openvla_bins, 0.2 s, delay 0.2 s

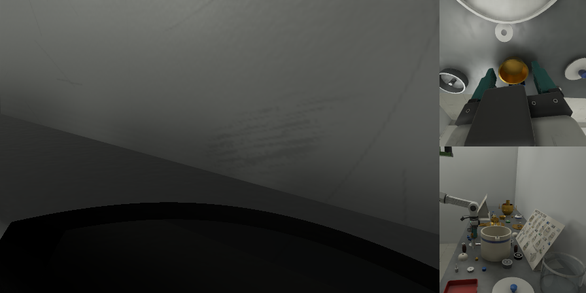R 64 205 886, -8 96 28, 97 14 -18, 76. Base. Camera 469, 9 -96 -28

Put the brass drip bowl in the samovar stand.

128 128 128 128 128 128 98 128 128 128
